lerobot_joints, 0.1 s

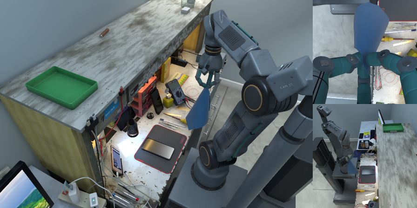R joints 47 -17 104 -45 121 -59, 191 -161 1154, -9 2 -100, 86 -51 -8, 0, tips 0 -7 144, 8 5 142, -4 1 142. Torso joints 396. Camera 93 568 1689, 30 -67 -68, -89 -45 4
{"j1.pos": 47.3, "j2.pos": -17.5, "j3.pos": 103.6, "j4.pos": -44.6, "j5.pos": 121.4, "j6.pos": -58.7, "grip.pos": 0, "thumb_x.pos": 0.0, "thumb_y.pos": -7.5, "thumb_z.pos": 143.9, "index_x.pos": 7.8, "index_y.pos": 5.4, "index_z.pos": 142.4, "middle_x.pos": -3.7, "middle_y.pos": 0.7, "middle_z.pos": 141.9, "t1.pos": 396.0}

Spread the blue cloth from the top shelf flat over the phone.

{"j1.pos": 57.3, "j2.pos": -17.4, "j3.pos": 105.8, "j4.pos": -44.6, "j5.pos": 118.0, "j6.pos": -79.3, "grip.pos": 22, "thumb_x.pos": 0.0, "thumb_y.pos": 18.1, "thumb_z.pos": 124.3, "index_x.pos": -20.0, "index_y.pos": -11.7, "index_z.pos": 116.2, "middle_x.pos": 25.7, "middle_y.pos": -14.5, "middle_z.pos": 113.9, "t1.pos": 396.0}
